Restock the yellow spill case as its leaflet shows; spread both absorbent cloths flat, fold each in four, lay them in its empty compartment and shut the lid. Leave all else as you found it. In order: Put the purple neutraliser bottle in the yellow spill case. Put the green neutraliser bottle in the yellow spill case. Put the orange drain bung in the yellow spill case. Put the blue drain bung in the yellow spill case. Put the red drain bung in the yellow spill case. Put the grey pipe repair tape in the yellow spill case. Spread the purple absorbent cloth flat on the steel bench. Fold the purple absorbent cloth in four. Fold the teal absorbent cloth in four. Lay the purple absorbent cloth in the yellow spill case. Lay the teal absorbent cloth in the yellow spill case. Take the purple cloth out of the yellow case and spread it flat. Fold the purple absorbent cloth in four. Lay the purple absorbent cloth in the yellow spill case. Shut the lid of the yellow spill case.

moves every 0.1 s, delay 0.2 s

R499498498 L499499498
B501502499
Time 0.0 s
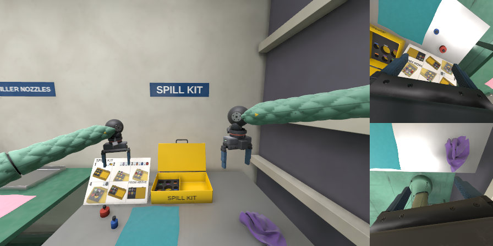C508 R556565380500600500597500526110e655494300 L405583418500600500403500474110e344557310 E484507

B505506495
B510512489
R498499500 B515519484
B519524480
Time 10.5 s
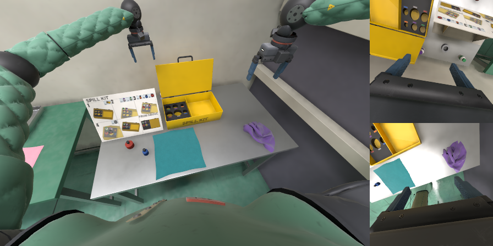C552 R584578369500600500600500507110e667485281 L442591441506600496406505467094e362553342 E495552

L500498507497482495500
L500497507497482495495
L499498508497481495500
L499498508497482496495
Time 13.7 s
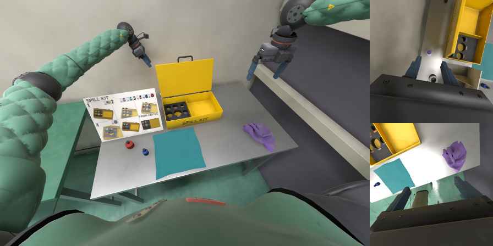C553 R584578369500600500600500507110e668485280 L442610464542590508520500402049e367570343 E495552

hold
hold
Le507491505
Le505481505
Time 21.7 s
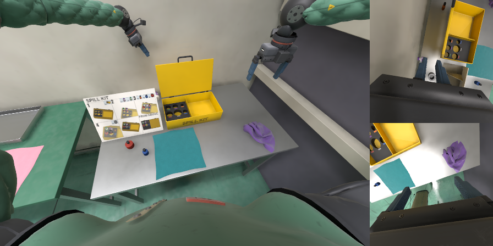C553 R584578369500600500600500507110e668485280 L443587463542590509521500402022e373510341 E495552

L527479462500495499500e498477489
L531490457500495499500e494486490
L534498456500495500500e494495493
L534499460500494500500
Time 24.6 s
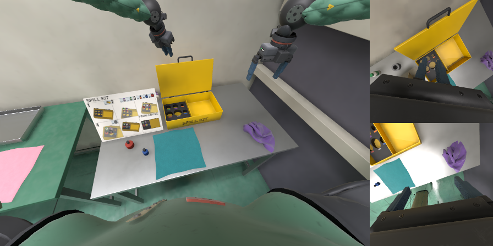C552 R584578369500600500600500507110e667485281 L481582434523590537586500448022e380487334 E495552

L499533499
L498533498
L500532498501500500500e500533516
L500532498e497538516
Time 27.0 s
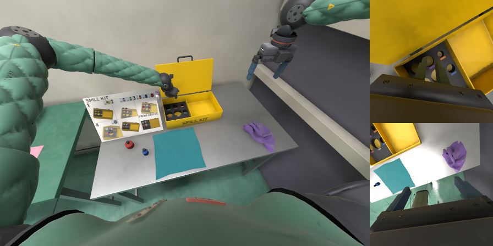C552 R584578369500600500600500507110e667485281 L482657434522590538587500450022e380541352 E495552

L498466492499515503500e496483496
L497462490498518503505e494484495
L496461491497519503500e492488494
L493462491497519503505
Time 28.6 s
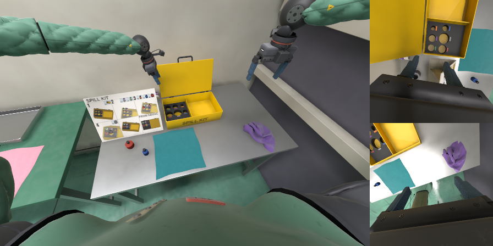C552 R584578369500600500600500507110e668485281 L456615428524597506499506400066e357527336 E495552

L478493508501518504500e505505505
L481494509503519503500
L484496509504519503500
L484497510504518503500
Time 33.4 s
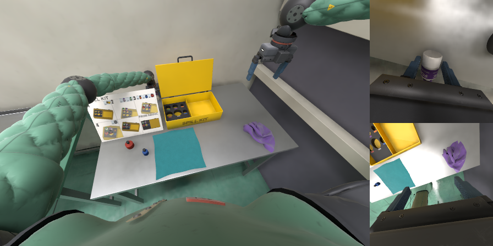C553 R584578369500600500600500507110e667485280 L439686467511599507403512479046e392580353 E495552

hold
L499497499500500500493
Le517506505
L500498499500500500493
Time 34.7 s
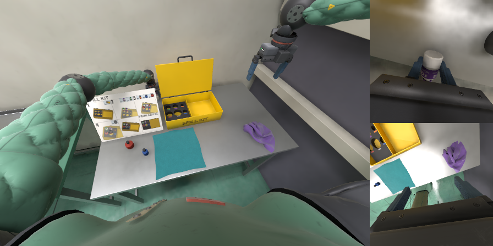C553 R584578369500600500600500507110e667485280 L438679466511599507403512479041e388575353 E495552

R499498498 L494460492
L495455492
L494451491e491475498
L494446490
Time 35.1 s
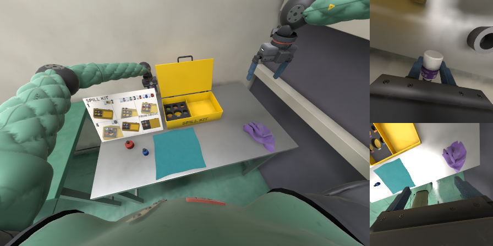C553 R584578369500600500600500507110e668485280 L436665463511599507403512479041e380565351 E495552

L494442490
L494443489
L496442486
L499447482e490474492
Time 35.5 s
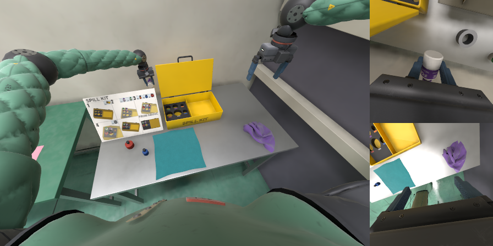C553 R584578369500600500600500507110e668485280 L434642460511599507403512479041e371551347 E495552

L504450477503504499500
L510454471505508498500
L515461465508511498500
L520467462510514498500
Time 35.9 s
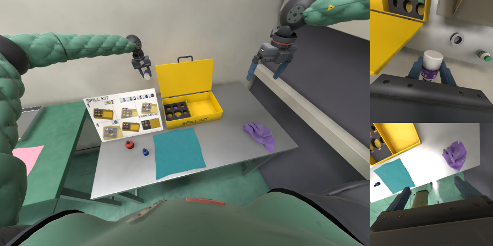C553 R584578369500600500600500507110e668485280 L436622450512599510402514485041e361539340 E495552

L524473458511515497500e479491482
L527480456510515497500e481495483
L530487456510515497500e486498487
L533495456510516497500
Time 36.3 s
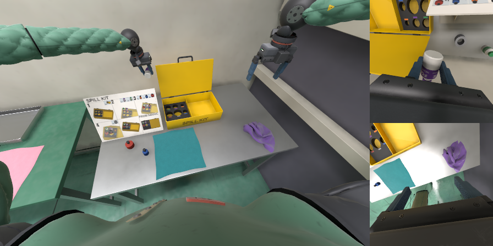C552 R584578369500600500600500507110e668485281 L447610432520595523402518511041e349533331 E495552

L535502458511516497500
L537508460511515497500
L537514463511515497500
L537518464510514497500e504514506
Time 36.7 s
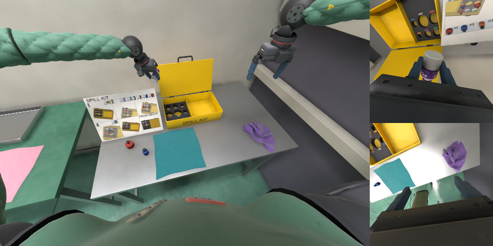C552 R584578370500600500600500507110e668485281 L462611414530590533408517535041e344534326 E495552

L538522464510514497500e506516508
L538521465510514498500e509519511
L537522465510514498500e509524511
L537521465510514497500e509523511
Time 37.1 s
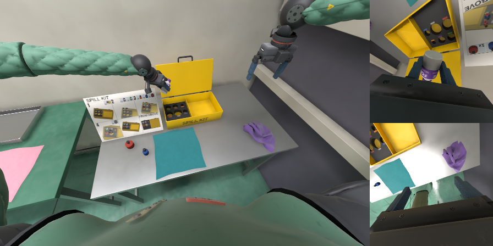C552 R584578370500600500600500507110e668485281 L479621400540583538418513556041e345540328 E495552

L537523465510514497500
L537521466510513497500
L537524464510513497500
L536521466509513497500
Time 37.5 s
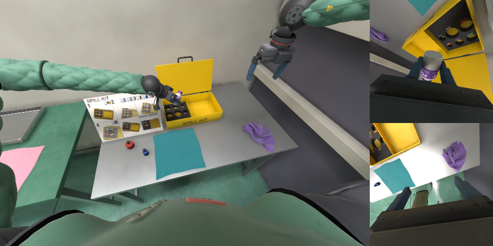C552 R584579370500600500600500507110e667485282 L493631387550577540430508571041e349552332 E495552

L531518470508512498500
L524513476507509499500
L513507486504505499500
hold
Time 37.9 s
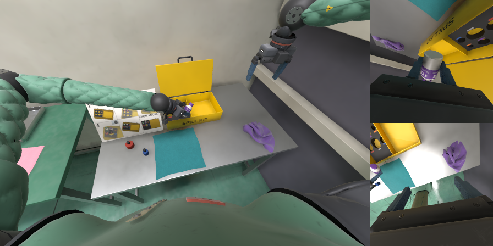C552 R584579370500600500600500507110e667485282 L507639374559570540444500583041e354565336 E495552

hold
hold
hold
hold
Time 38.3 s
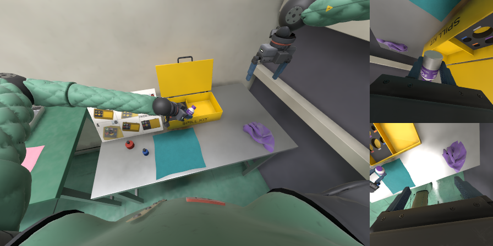C552 R584579370500600500600500507110e667485282 L507639374560570540444500583041e354566336 E495552

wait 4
R500498498
R502498498500501500500
R504498499
R506498499500502501500
R508498498500503502500e501504499
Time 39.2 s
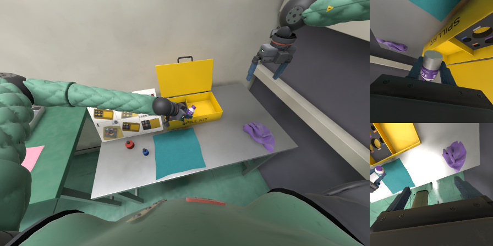C552 R585579369500600500600500506110e668486281 L507639374560570540444500583041e354566336 E495552

R510498498501503502500e502504496
R512497498501503502500e503505496
R513497498500504502500e505506496 L499498499
R515499498500505502500e506507496
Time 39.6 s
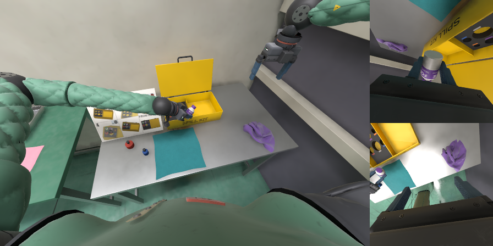C552 R589578369497600500600503502110e671488276 L507639374560570540444500583041e354566336 E495552

R516500498500505503500e507509494
R517500498500505503500e508511493
R518501497500505503500e509513492
R518501496500505504500e509514492
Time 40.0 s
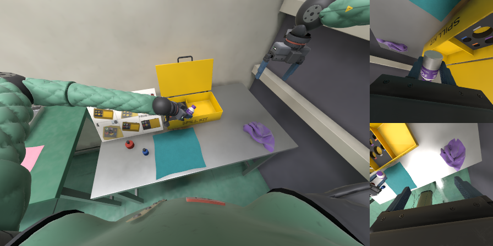C552 R596578369492600501600508495110e675493270 L507639374560570540444500583041e354566336 E495552

R518502496500506505500e509515491
R518504496500506505500e509517491
R518506496499506505500e509519492
R517507496499506505500e510521492
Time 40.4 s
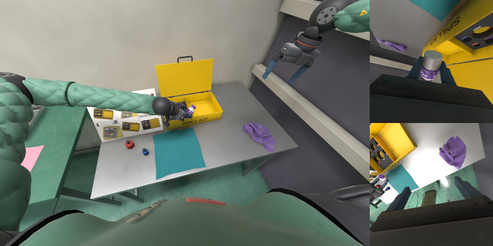C552 R603580368486599502598514488110e681501263 L507639374560570540444500583041e354566336 E495552

R515508496499505506500e510523493
R513510496499505507500e510525493
R512512496499505507500e509526494
R510513496499505507500e508528496
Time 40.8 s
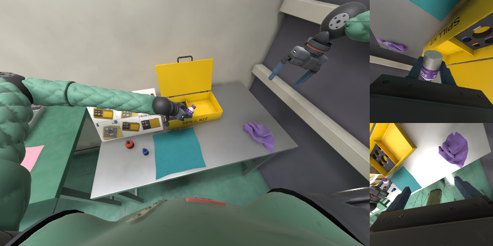C552 R611585367476597502595524479110e686513257 L507639374560570540444500583041e354566336 E495552

R508514496498504508500e507530499
R504515497498503508500e507534501
R501517498498503508500e507538502
R498518499498502508500e507545504
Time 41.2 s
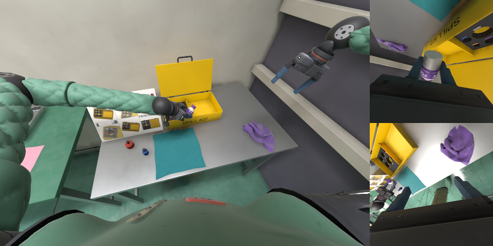C552 R614591367465594501590534472110e689525253 L506639374560570540444500583041e353566336 E495552

R494518501498502508500e506552508
R490518502498501508500e505558511
R487518503498500508500e503559513
R483518504498500508500e500559517
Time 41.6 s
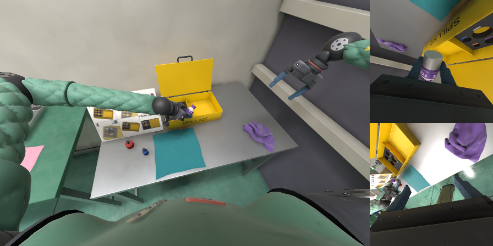C552 R612600368453589500584544468110e691538253 L506639374560570540444500583041e353566336 E495552

R480518505498499508500e498558520
R477516506498498508500e496554520
R473515508498498508500e493550525
R470515508497497508500e491546528
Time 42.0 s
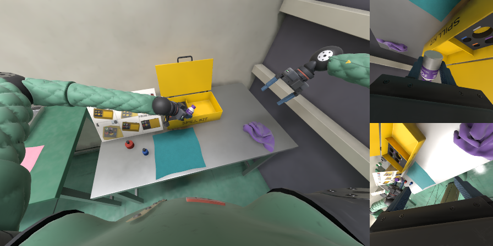C552 R605608371443582497579553468110e691556259 L506639374559570540444500583041e353566336 E495552

R469512508498496507500e489542529
R467510508498496506500e487539531
R465509508498496506500e486534532
R463508508498495505500e485529534
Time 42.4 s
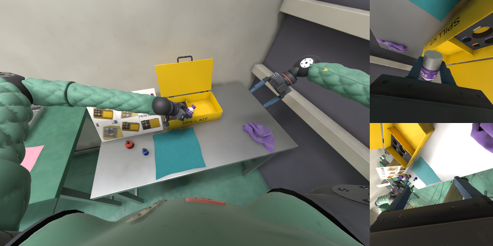C552 R593614375436576491574560470110e688572269 L506639374559570540444500583041e353566336 E495552

R462506508499495505500e482527537
R462504508499495504500e482525535
R462503507499494504500e481522536
R462502506499494503500e480517537
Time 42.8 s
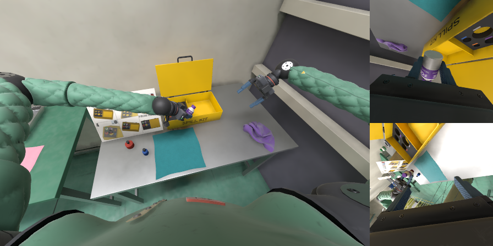C552 R576618380431570483572565474110e682581282 L507639374559570540444500583041e353566336 E495552

R462501505499494502500e479515537
R463499504499494502500e478514536
R465499504499494502500e479510534
R465498503499494501500e479506534
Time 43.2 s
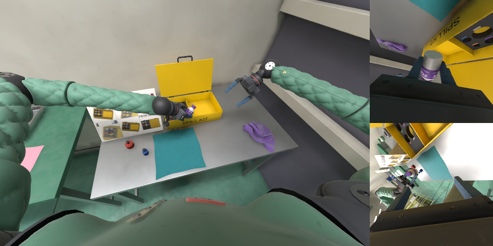C552 R562619382430567476571567479110e675586295 L507639374559570540444500583041e354566336 E495552

R466497502499494500500e479505533
R468497502500495500500e479504531
R470497501500495500500e480503529
R472496500500495500500e480501528
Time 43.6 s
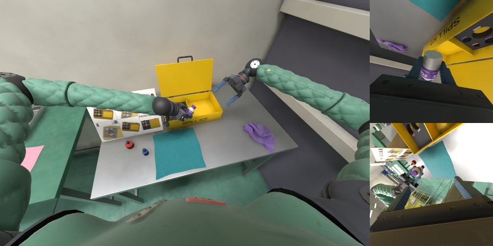C552 R547619385432566468572567485110e668587307 L507639373560570540444500583041e354566335 E495552

R474496500500495500500e481500526
R477496500500496499500e482499524
R479496499500496499500e483499522
R481496499500496499500e484499520
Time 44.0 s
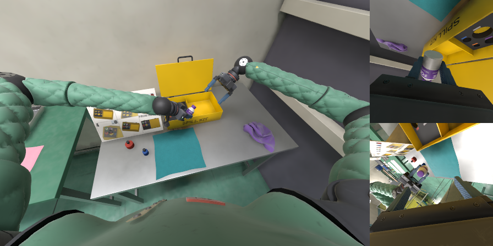C553 R537618385434566464573567489110e662586317 L507639373560570540444500583041e354566335 E495552

R483496499500496499500e484499519
R486497499e486499516
R487497499500498499500e487499515
R490498499501498499500e489498513
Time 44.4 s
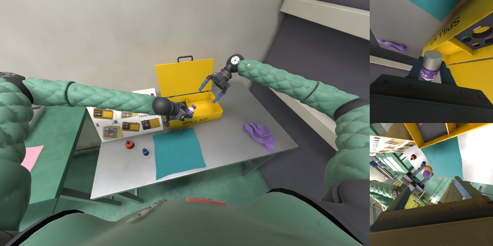C553 R529617386437567460575566493110e658584323 L507639373560570540444500583041e354566335 E495552

R492497499501498500500
R494497498500499500500
R496498498
hold
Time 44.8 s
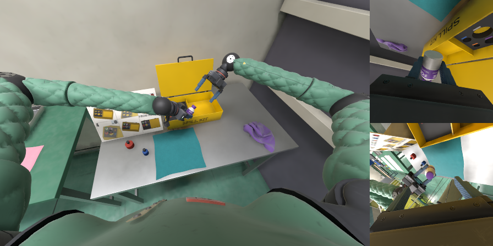C553 R526616386439567459575566495110e656583326 L507639373560570540444500583041e354566335 E495552

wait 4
R498497498
hold
hold
hold
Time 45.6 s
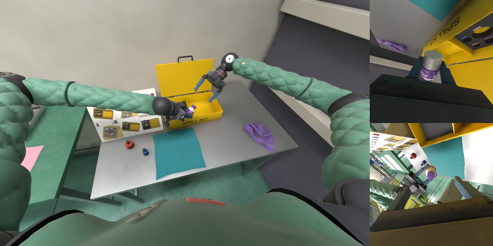C553 R525616385439567459575566495110e655583326 L507639373560570540444500583041e354566335 E495552

R492506494500500500472
R486513489501499499460
R482516487501499499460
R483515488500500499460
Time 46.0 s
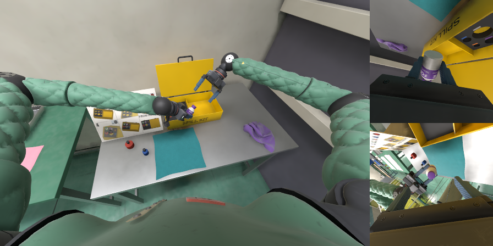C553 R522619383439568458576565496102e654585327 L507639373559570540444500583041e354566335 E495552

R484515488500500500475
R485514488e490509506
R485514489e490507507
R487513490
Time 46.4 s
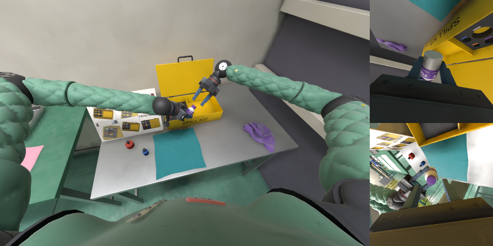C553 R516626379440568458576565496056e652588328 L507639373560570540444500583041e354566335 E495552

R491508493
hold
hold
R499499499500500500464
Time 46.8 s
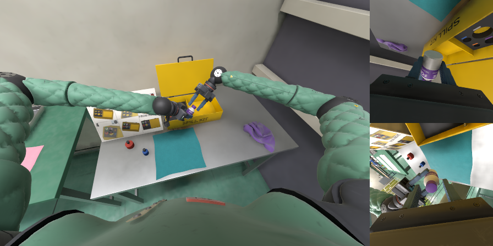C553 R512630377439568458576565496056e651590329 L507639373560570540444500583041e355566335 E495552

hold
hold
hold
hold
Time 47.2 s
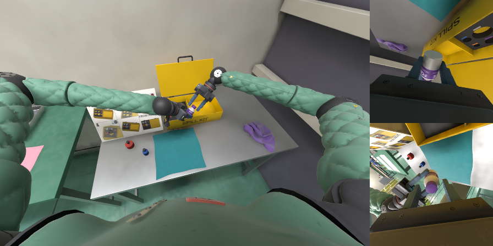C553 R512630377439568458576565496026e651590329 L507639373560570540444500583041e354566335 E495552

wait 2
R499498498500500499493
R499498498500500499504
hold
R499498499500500500500
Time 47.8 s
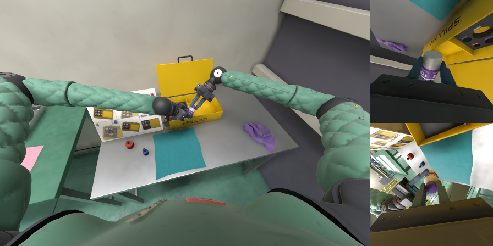C553 R512630377440568458576565496026e651589329 L507639373560570540444500583041e354566335 E495552

hold
hold
hold
L499499498500500500525
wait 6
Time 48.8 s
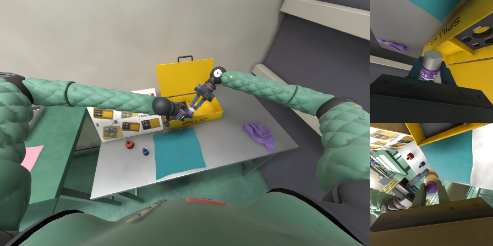C553 R512630377440568458576565496026e650590329 L507639373560570540444500583051e354566335 E495552

hold
hold
hold
L491488493
L481478487e485480489
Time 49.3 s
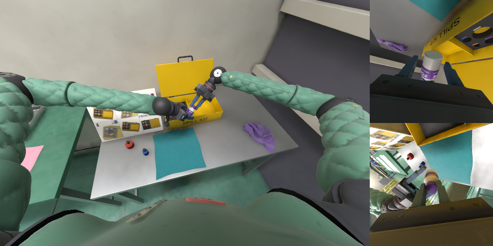C553 R512630377440568458576565496026e650589329 L507639373560570540444500583066e354566335 E495552

R499498498 L474475485499498501500e479475485
L472479486497496502500e481476485
L471483490493492504500
R498499501501500499500 L470488494490488506500
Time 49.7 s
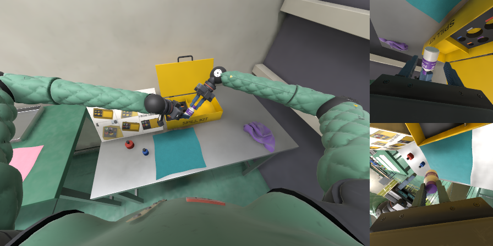C552 R513629377440568458576565496026e651590329 L496629368556572540441501580066e346557329 E495552

R493500511503500496500 L469491496488487506500
R486500522506500492500 L469492497488486507500
R479501531509500488500 L467491496488486507500e495477493
R475500537511500486500 L466491495488486507500e494478492
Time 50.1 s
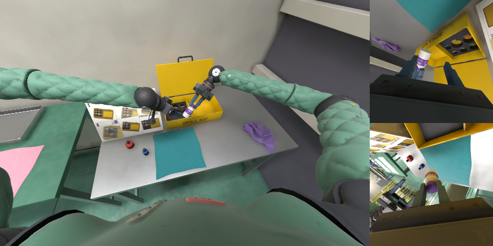C552 R510630382444573461580560499026e646588334 L485626367543582538427507568066e341548325 E495552

R475500538511500485500 L466490494488486507500e495479492
R475499539511501485500 L467490494488486507500
R476499540512501484500 L468490494487486507500
R477499540512500484500 L469491495487486507500
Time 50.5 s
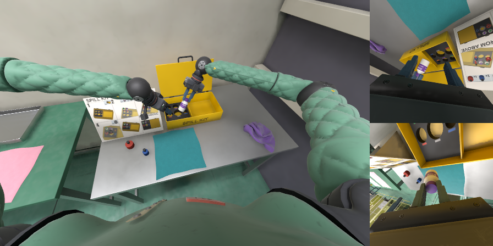C553 R500631398462588473591541506026e630582348 L471622365528591530414509550066e338539319 E495552

R477499539511500485500 L469491497488486507500
R476499540511500485500e445478528 L469492499488486507500
R478500538512500485500e446480524 L471492500488486507500
R481502535512500485500e447486520 L472492501488486507500
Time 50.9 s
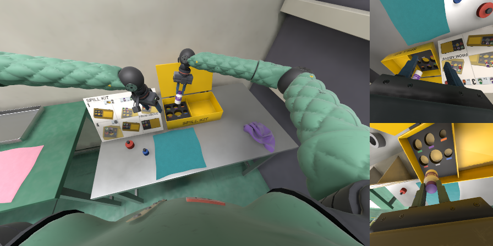C553 R490632416483598487598518511026e611573361 L457619364513598517405508530066e335534315 E495552

R486510527508500489500e457497513 L472493504489487507500
R490517519505500494500e466504509 L470493507490488507500
R495524512503500497500 L464493515493490504500e495499492
R499528507 L458494524497493502500e488502485
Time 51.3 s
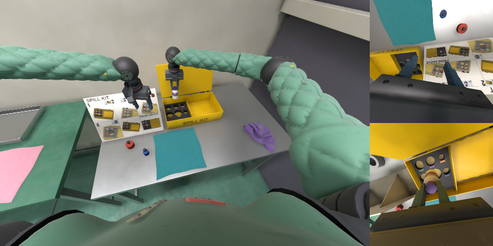C553 R484636428500600499599501512026e595569367 L445617367502600502401502510066e334530312 E495552

R500530504 L456496531500495501500e491504488
R500531503 L459498535501495500500e494507493
R500530502 L461500539501495500500e498507499
R501526502 L462501541500496501503e502506505
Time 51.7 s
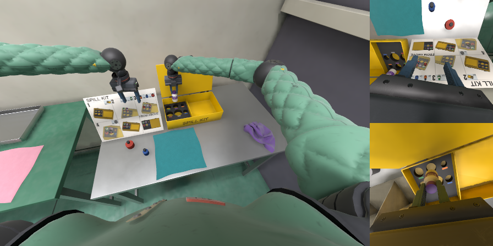C553 R483649431501600500599499512026e591574367 L427615380501600500400501501066e328531305 E495552

R501516501 L463501541500496501500e504507508
L463500541501496501500e506505510
L463500540501496501496
L462500540501495500495
